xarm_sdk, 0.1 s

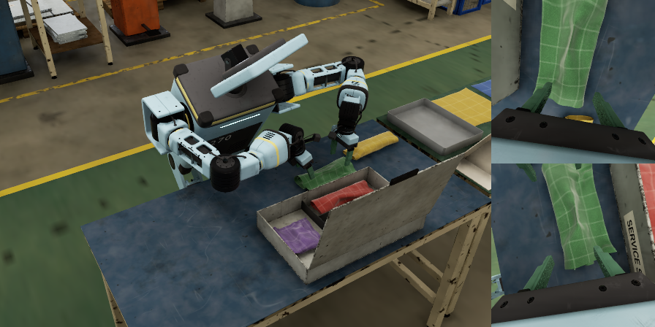R 342 186 62, -1 38 -93, 100 -1 -1, 76. L 344 358 57, -1 -8 -100, -100 3 0, 78. Base. Camera 1538 -817 1272, -68 42 -61, 53 85 -1
right.set_servo_cartesian([342.3, 185.9, 62.2, -179.3, -22.2, 89.0])
right.set_gripper_position(584)
left.set_servo_cartesian([344.3, 358.4, 56.8, 179.7, -4.4, -91.5])
left.set_gripper_position(603)
base.move(0.0, 0.0, 0.0)

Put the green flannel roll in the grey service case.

right.set_servo_cartesian([345.8, 189.5, 51.2, -179.4, -22.2, 88.9])
left.set_servo_cartesian([348.6, 359.8, 46.8, 179.8, -4.4, -91.6])
base.move(-0.1, -0.2, 0.0)
